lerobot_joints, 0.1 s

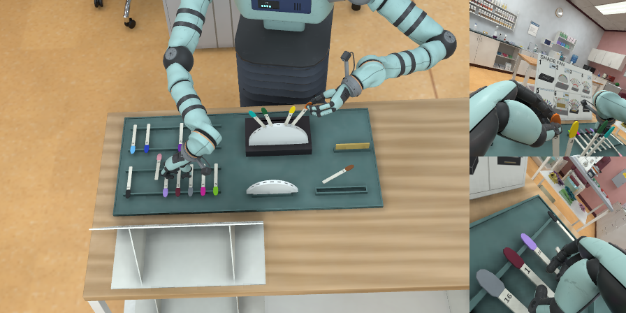R joints 76 26 -52 48 75 -127 154, 653 -237 27, 0 -1 -100, 18 -98 1, 11, tips 14 23 91, 15 56 91, 5 36 62. L joints 26 64 -19 130 59 -31 98, 478 130 206, 13 -93 -33, -99 -9 -13, 0, tips 14 -35 103, 17 -47 103, 4 -45 102. Torso joints 215. Base. Camera 1625 192 1605, -56 -14 -82, -17 98 -6
{"right_j1.pos": 76.2, "right_j2.pos": 25.8, "right_j3.pos": -52.4, "right_j4.pos": 47.7, "right_j5.pos": 75.2, "right_j6.pos": -127.2, "right_j7.pos": 154.0, "right_grip.pos": 13, "right_thumb_x.pos": 14.2, "right_thumb_y.pos": 22.5, "right_thumb_z.pos": 90.7, "right_index_x.pos": 14.9, "right_index_y.pos": 55.7, "right_index_z.pos": 91.5, "right_middle_x.pos": 5.4, "right_middle_y.pos": 36.3, "right_middle_z.pos": 62.2, "left_j1.pos": 26.4, "left_j2.pos": 63.6, "left_j3.pos": -19.0, "left_j4.pos": 129.9, "left_j5.pos": 58.8, "left_j6.pos": -31.2, "left_j7.pos": 98.4, "left_grip.pos": 0, "left_thumb_x.pos": 13.8, "left_thumb_y.pos": -34.7, "left_thumb_z.pos": 103.3, "left_index_x.pos": 17.4, "left_index_y.pos": -46.7, "left_index_z.pos": 103.3, "left_middle_x.pos": 4.3, "left_middle_y.pos": -45.0, "left_middle_z.pos": 101.8, "t1.pos": 214.7, "forward.pos": 0.0, "left.pos": 0.0, "turn_left.pos": 0.0}

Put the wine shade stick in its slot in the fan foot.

{"right_j1.pos": 75.6, "right_j2.pos": 25.6, "right_j3.pos": -52.7, "right_j4.pos": 47.3, "right_j5.pos": 74.1, "right_j6.pos": -125.1, "right_j7.pos": 153.3, "right_grip.pos": 14, "right_thumb_x.pos": 14.3, "right_thumb_y.pos": 22.1, "right_thumb_z.pos": 90.7, "right_index_x.pos": 15.0, "right_index_y.pos": 55.9, "right_index_z.pos": 91.5, "right_middle_x.pos": 5.4, "right_middle_y.pos": 36.3, "right_middle_z.pos": 62.3, "left_j1.pos": 26.6, "left_j2.pos": 63.9, "left_j3.pos": -19.6, "left_j4.pos": 129.8, "left_j5.pos": 58.9, "left_j6.pos": -30.9, "left_j7.pos": 97.6, "left_grip.pos": 1, "left_thumb_x.pos": 14.6, "left_thumb_y.pos": -39.9, "left_thumb_z.pos": 101.8, "left_index_x.pos": 18.0, "left_index_y.pos": -44.4, "left_index_z.pos": 102.5, "left_middle_x.pos": 3.9, "left_middle_y.pos": -43.2, "left_middle_z.pos": 101.5, "t1.pos": 214.7, "forward.pos": -0.1, "left.pos": 0.0, "turn_left.pos": 0.0}
